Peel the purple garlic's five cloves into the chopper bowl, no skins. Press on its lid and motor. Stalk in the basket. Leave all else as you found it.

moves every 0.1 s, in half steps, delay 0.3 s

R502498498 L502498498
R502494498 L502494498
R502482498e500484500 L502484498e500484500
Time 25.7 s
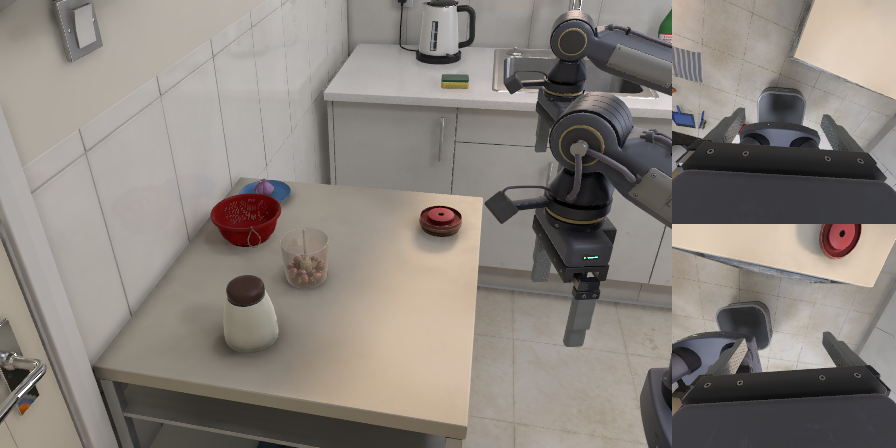C533 R588631500500600500497500600110e659594476 L557626394500600500497500600110e616599355

R504468497e502468500 L504470499e502466498
R504456497e500458500 L504456499e500458500
R502446500e496458501 L502446498e497460505
R502450500e496458501 L502448498e497460505
R502452498e498458500 L502452498e498458502
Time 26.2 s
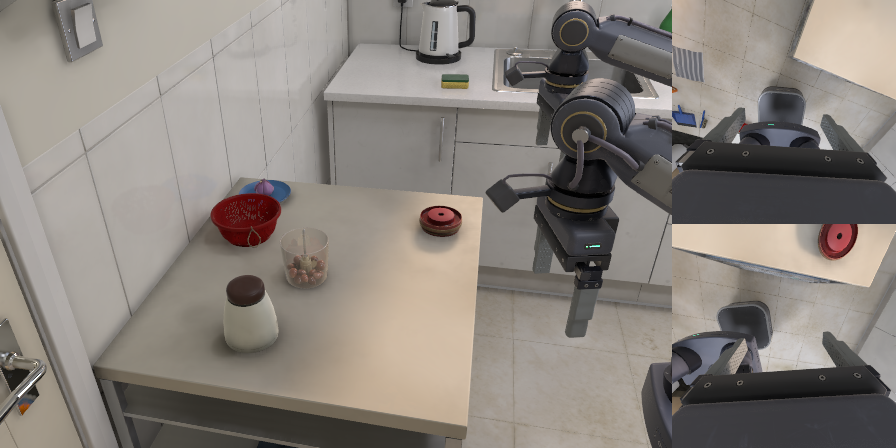C533 R588626500500600500497500600110e659591476 L557621394500600500497500600110e616596355

R504458497e500458500 L502458500e500458500
R502456498e500458500 L504458499e500458500
R502456498e500458500 L504458497e500458498
R502456498e500460500 L502458498e500460500
R504458497e500458500 L502458498e500458500
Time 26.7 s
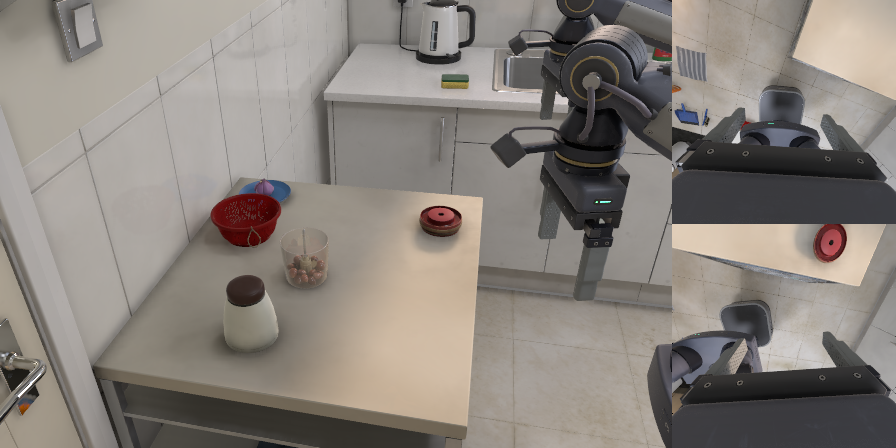C533 R588613500500600500497500600110e658579476 L557608394500600500497500600110e616584356

R504466497e502460500 L502466498e503458495
R502478500e504466499 L502478498e505464493
hold
hold
hold
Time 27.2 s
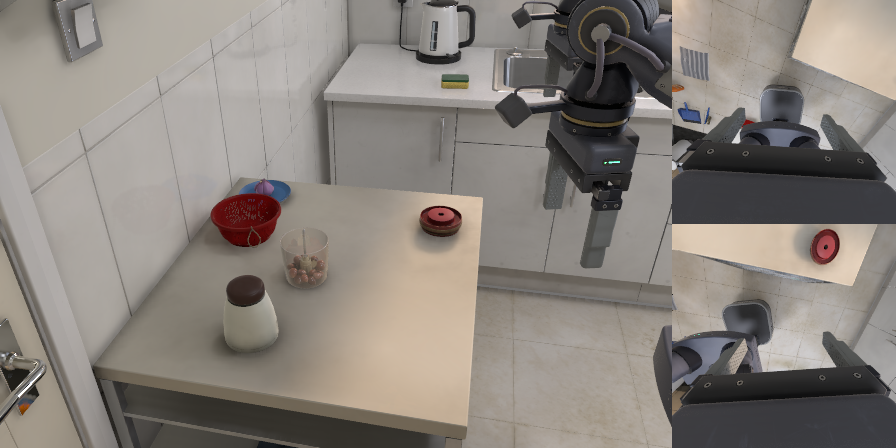C533 R587602500500600500497500600110e658568476 L556597394500600500497500600110e616573355

hold
hold
R501510473500496512500 L522508462500504510500
R501524447498492525500 L540522426501506518500
R507526434499488531500 L553524406502508522500
R503528437497488531500 L547526411500508522500
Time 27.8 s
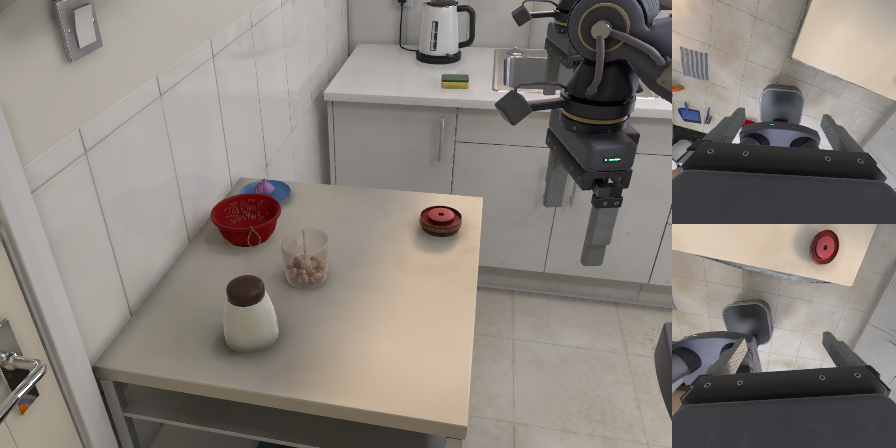C533 R587602500500600500497500600110e659566476 L556597394500600500497500600110e616570355

R498530441497490531500 L544528415499508520500
R498530440495490531500 L545528411499508520500
R501528437495488529500 L547526411501508520500
R502528439495488529500 L547528411502506522500
R500526443495490529500 L546528413502506522500
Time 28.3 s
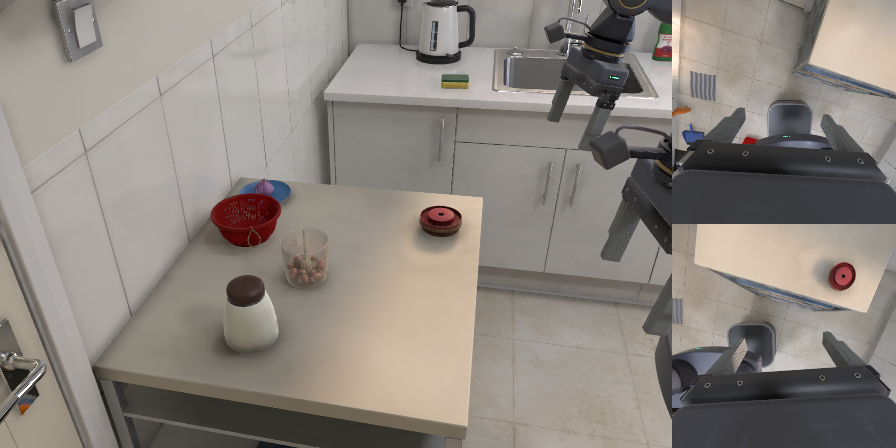C533 R587610485474597497487500599110e678569471 L568605372481598501504500600110e643564329

R501526449494490525500 L546528415501508520500
R500518465495494517500 L548528413501508520500
R499506484497498509500 L546526415501508520500
L544526415501508520500
L539524422503506518500e583572463
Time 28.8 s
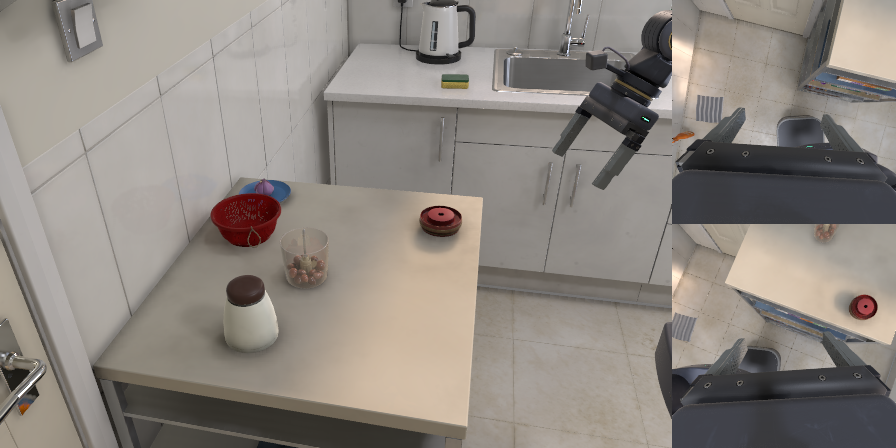C533 R587618469450586489477500597110e694576470 L580613348461592505511500599110e672572310

R500500500 L526516449502504512500
R500500500 L512508476
L503502493
L500500500500500500500
hold
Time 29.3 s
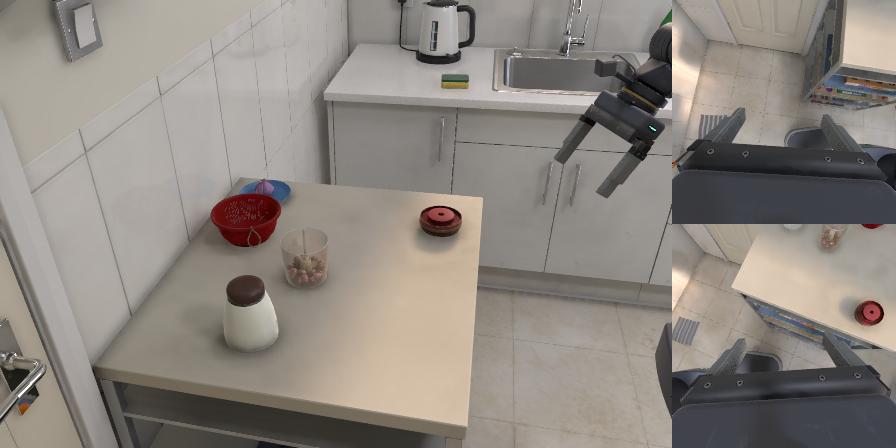C533 R587619466447584487476500597110e696577470 L591619327446584510518500598110e695590300

hold
B502499499
B509494494
B520487486
B530480478
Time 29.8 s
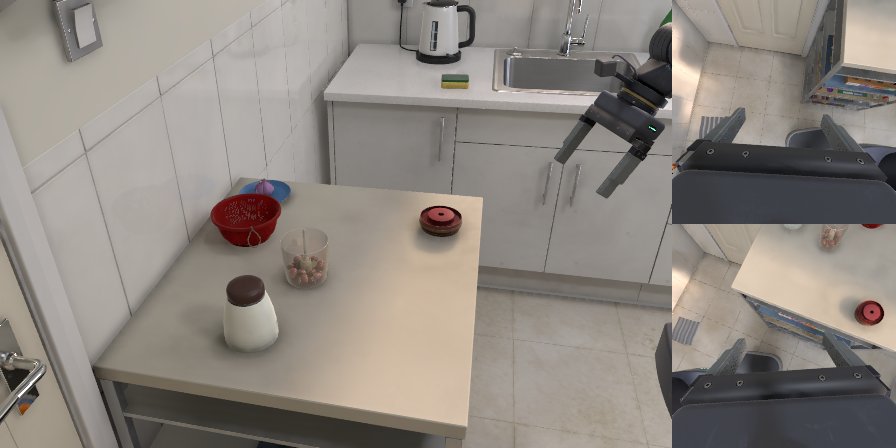C533 R587619466447584487476500597110e696577470 L592619327446584510518500598110e696590300

B538474472
B545469467
B550465464
B552464462
B551465463
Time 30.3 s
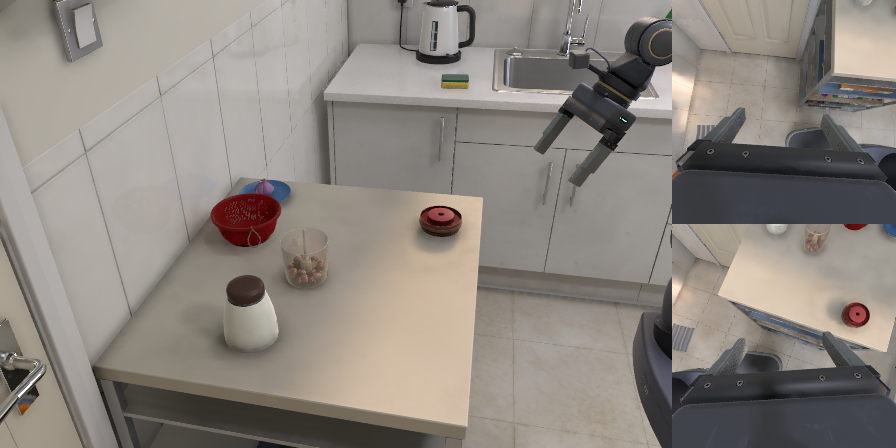C533 R579619479446584491482500598110e687577476 L575619339447584513524500597110e677590307

B549467465
B543471469
B535476474
B526482481
B516489488
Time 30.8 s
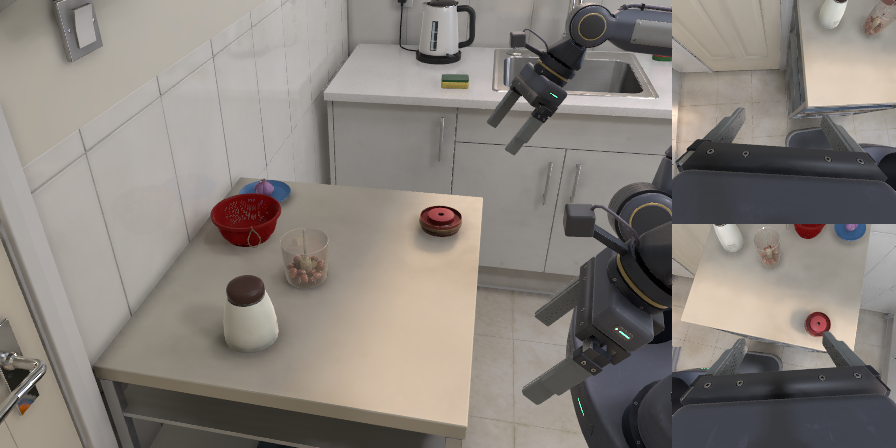C533 R563619510446584498496500600110e671577491 L540620372449584520537500593110e637590325

B507496495
hold
hold
hold
hold
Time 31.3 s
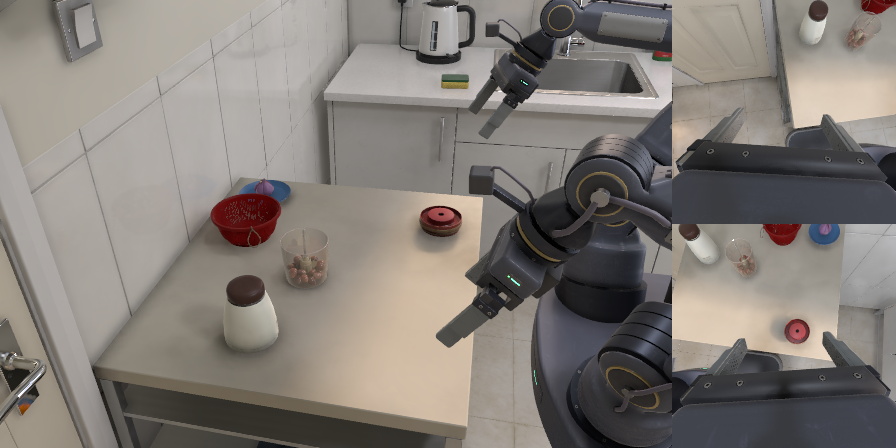C533 R558619525446584501503500600110e664577499 L526619389451584523543500590110e620590336

R463518519500504502460
R427534533501508504460
R411542538501508504460
R413540539501508504500
R411540540499510506500
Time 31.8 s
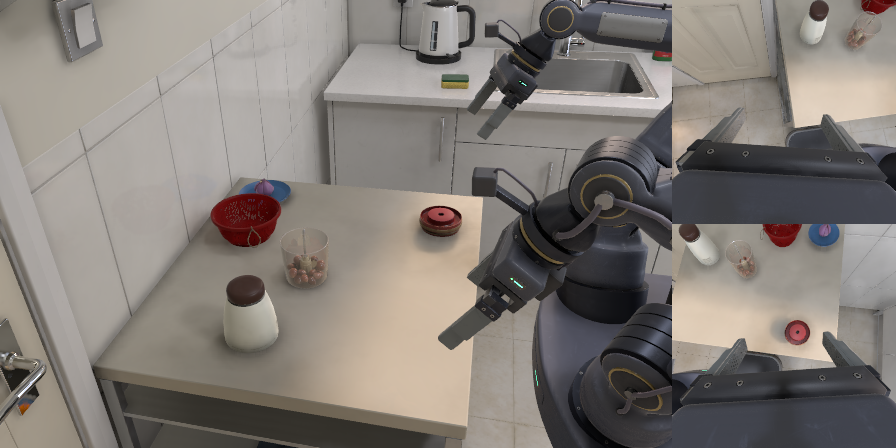C533 R555620525445583502504500600110e661575500 L526619388451584524543500590110e620590335

R413540539501510506466
R415540539501510506500
R411540540501510506500
R413538539501510506500
R411540540501510506500
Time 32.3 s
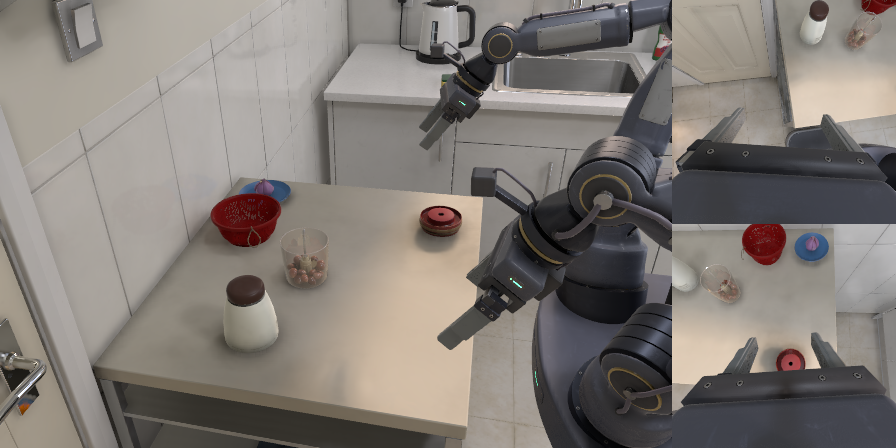C533 R531632536443582507512500599070e638567511 L526619388451584524543500590110e620590335

R413540537501508506500
R413540537503510506500
R415538539503510506500
R411538540501510506500
R413538539501510506500
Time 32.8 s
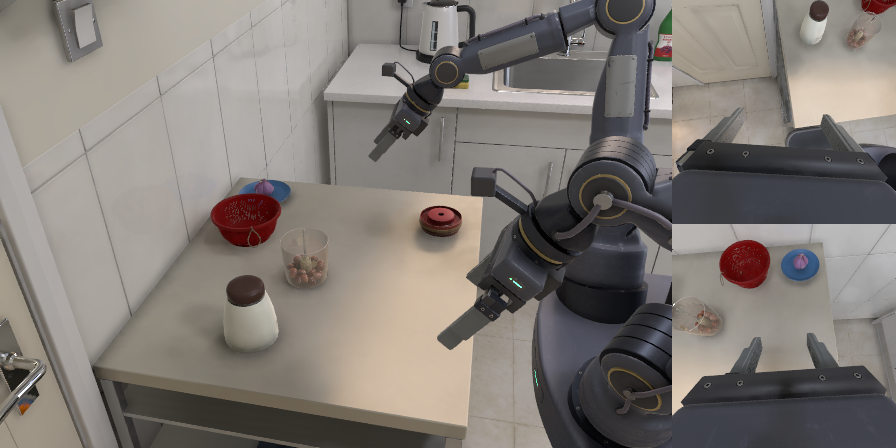C533 R507643546440579512520501598065e613568523 L526619388451584524543500590110e620590335

R415538537503508506500
R413540539503510506500
R411540540503510506500
R413538537503508506500
R413538539501510506500
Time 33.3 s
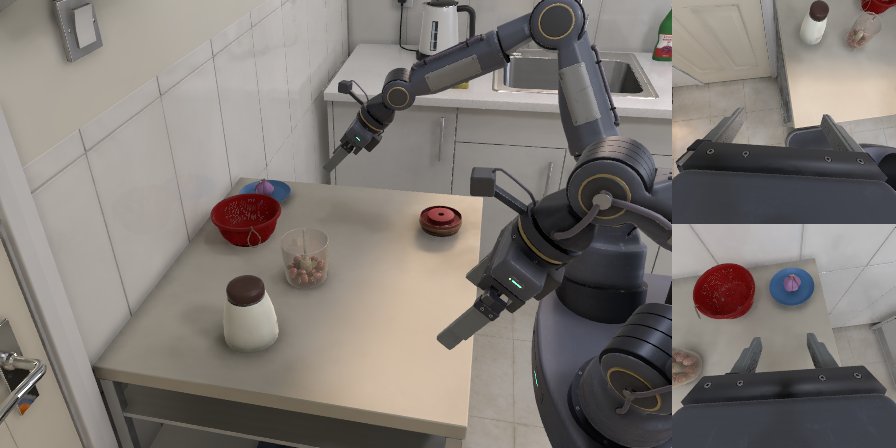C533 R483654556438576519529500596065e589576530 L526619388451584524543500590110e620590335

R419536538501510506500
R429532533503508506500
R455520522
R481506509500502502500
R495498505500502502500
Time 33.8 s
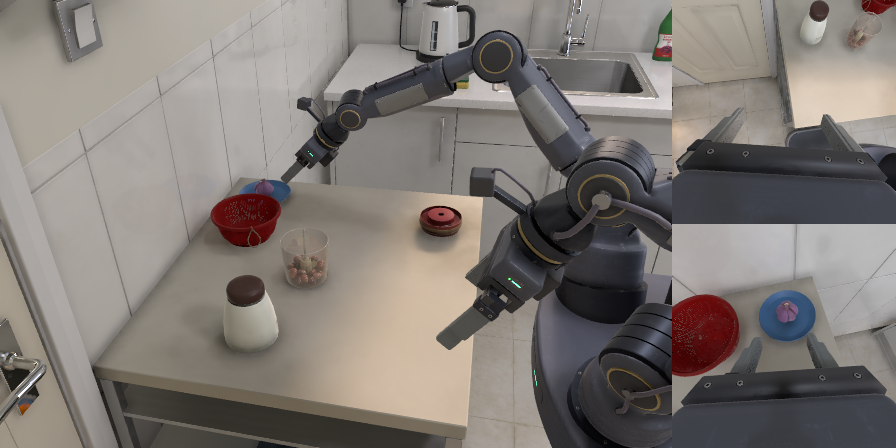C533 R460665567437573525537500593065e566591532 L526620388451584524543500590110e620590335

hold
hold
R502498500
hold
hold
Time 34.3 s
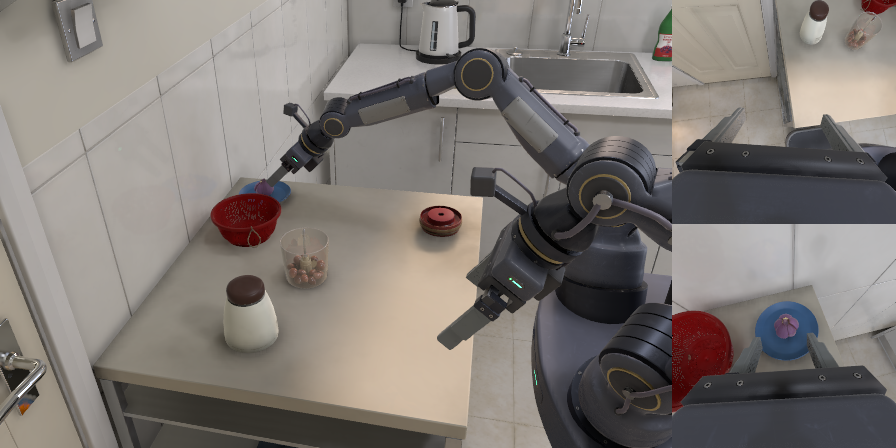C533 R453668570436572527540500592065e560597532 L526620388451584524543500590110e620590335

R504496499
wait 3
R490516510
R475534519
R469542520
R471534517
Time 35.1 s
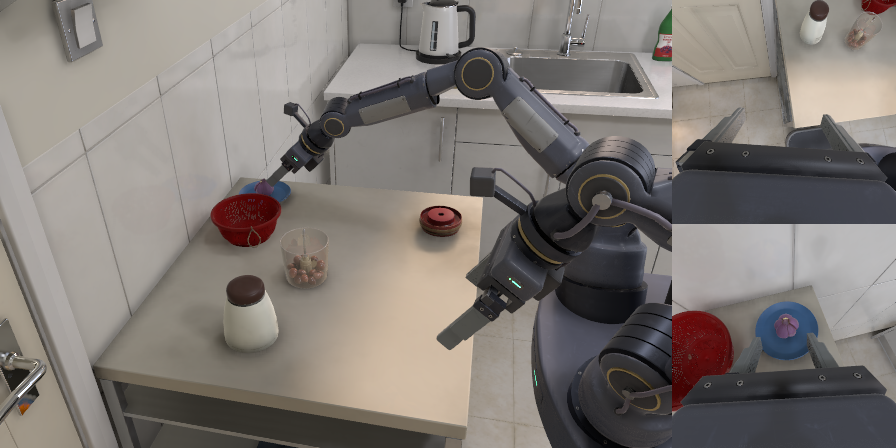C533 R453668570436572527540500592065e560597532 L526619388451584524543500590110e620590335

R474530515
R477526510
R487516506
R496504503
hold
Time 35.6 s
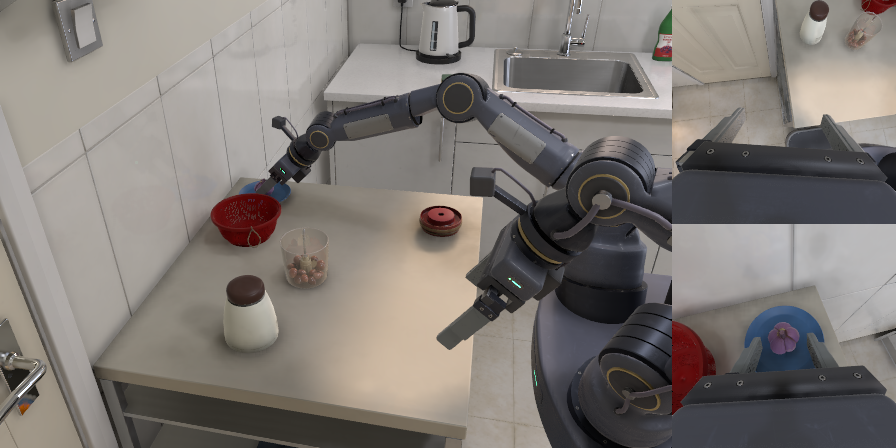C533 R445679575436572527539500592065e553610535 L526619388451584524543500590110e620590335

R502498500500500500497
R502498500500500500496
hold
hold
R502498500500500500497
hold
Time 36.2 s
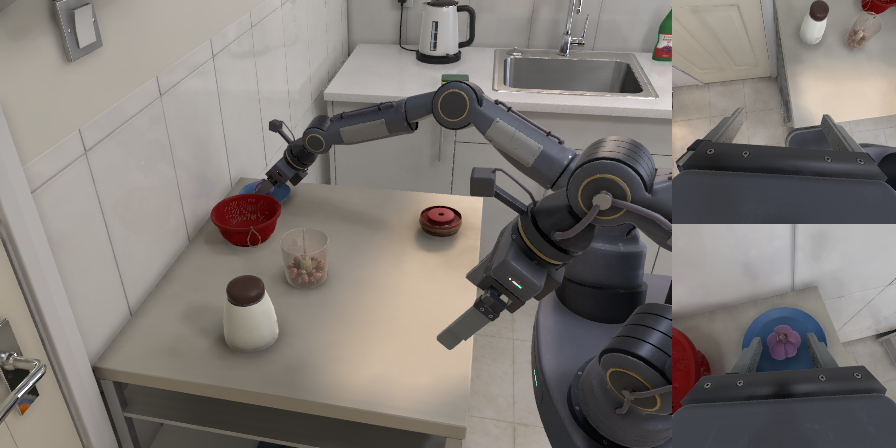C533 R443680575436572527540500592062e551614535 L526620388451584524543500590110e620590335

R502498500500500500497
hold
R502498500500500500497
hold
R502498500500500500497
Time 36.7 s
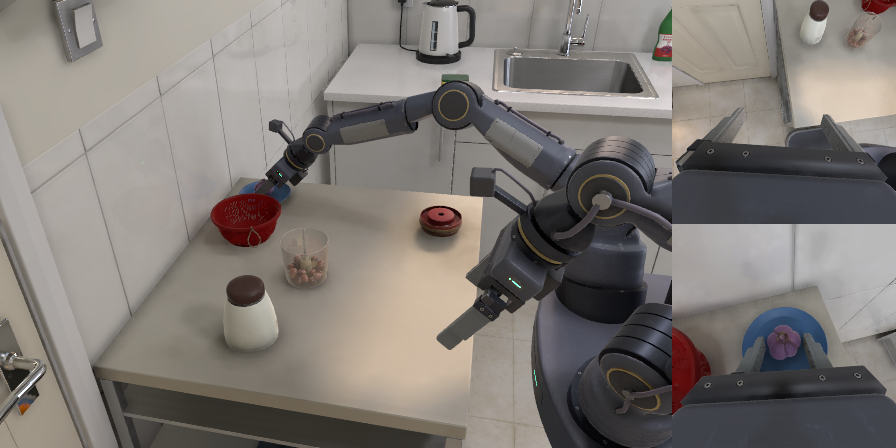C533 R443680575436572527540500592055e551614535 L526619388451584524543500590110e620590335

hold
R502498500500500500497
hold
hold
hold
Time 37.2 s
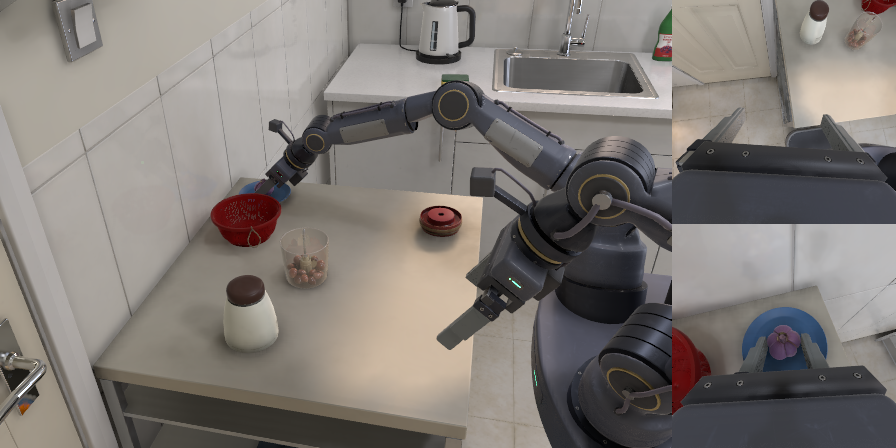C533 R443680575437572527540500592049e551614535 L526620388451584524543500590110e620590335

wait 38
R507474495
R514452489
R534456474
R557480456500498502500
R572494445
R579500440500498500500
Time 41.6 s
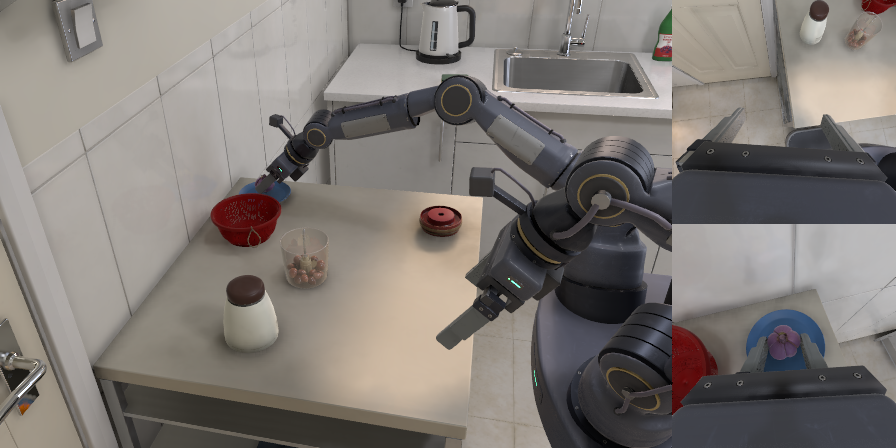C533 R444675574437572527540500592046e553610534 L526620388451584524543500590110e620590335

R580502435500498498500
R580502437500498498500
R580504437
R580504437500498500500
R578502438500496500500
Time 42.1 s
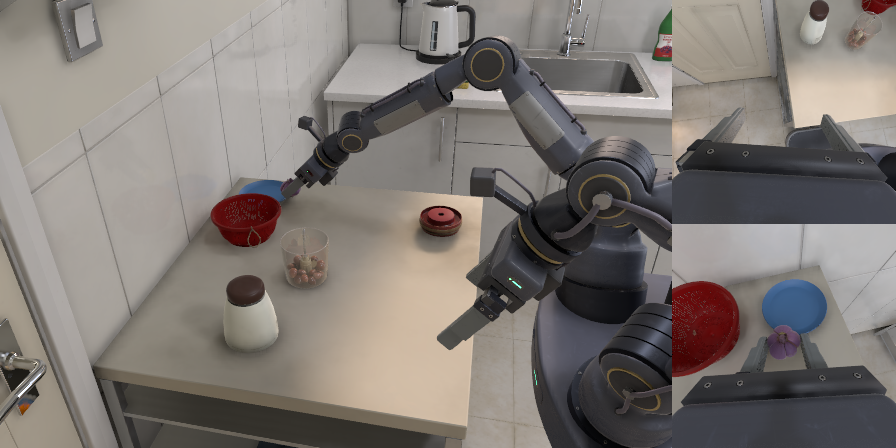C533 R463673560436572527538500592046e564589526 L526620388451584524543500590110e620590335

R577504440
R568510448500498498500
R554516458
R532526476
R513532492
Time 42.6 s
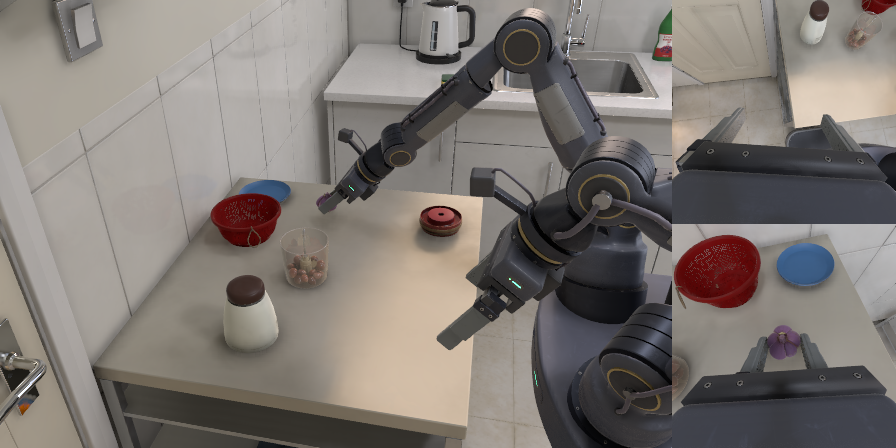C533 R484674543435572525536500593046e573575509 L526620388451584523543500590110e620590335

R502524500
R502512500
hold
hold
hold
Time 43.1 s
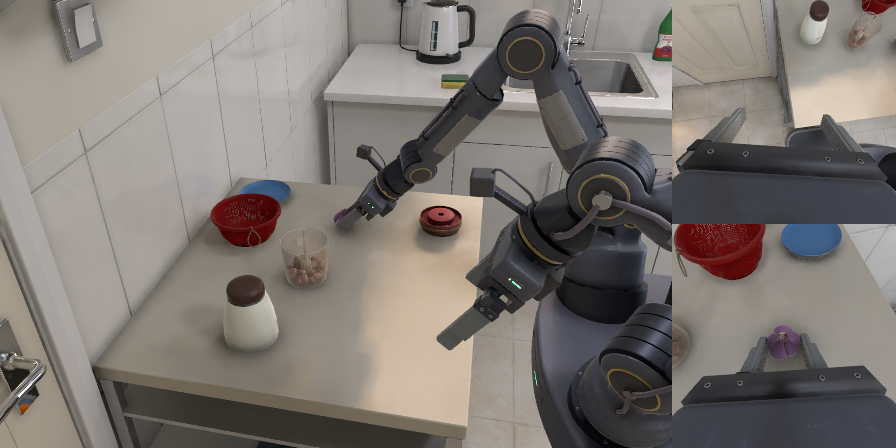C533 R492681537435572525536500593046e570575500 L526620388451584524543500590110e620590335

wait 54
R502498500500500500497
R502498500500500500496
hold
hold
hold
R502500502500500500497
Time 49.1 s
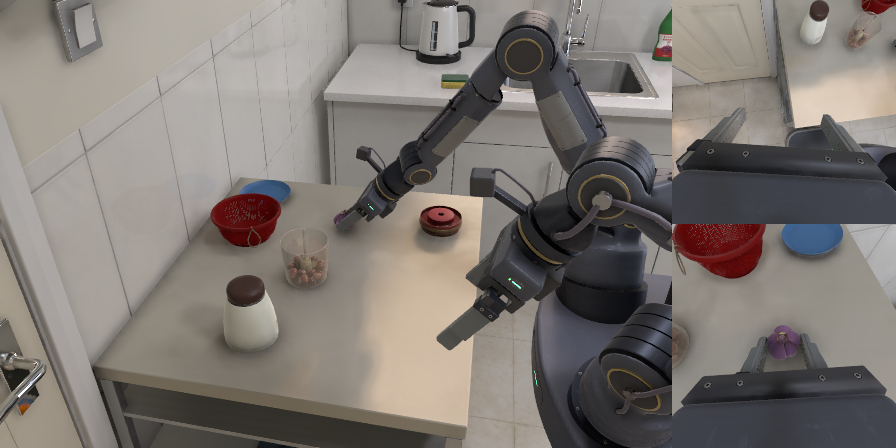C533 R492681537435572525536500593046e570575500 L526620388451584524543500590110e620590335

hold
R502500502500500500497
hold
hold
hold
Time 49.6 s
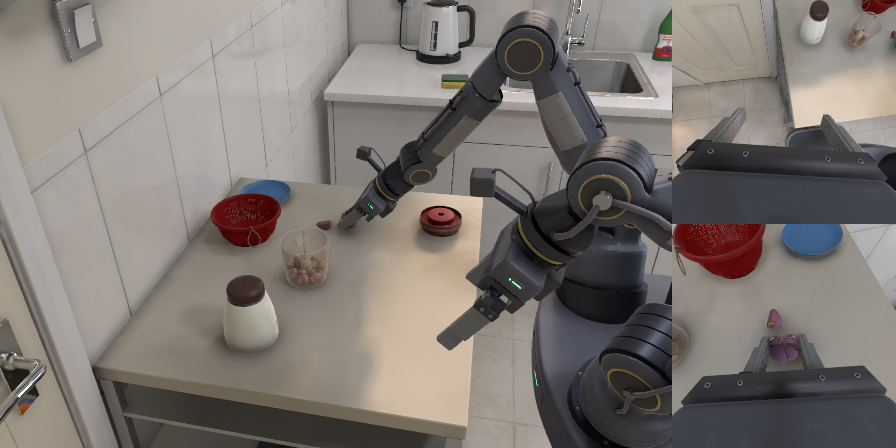C533 R492681537435572525535500593039e570575500 L526620388451584524543500590110e620590335

R502500500500500500513
hold
hold
hold
hold
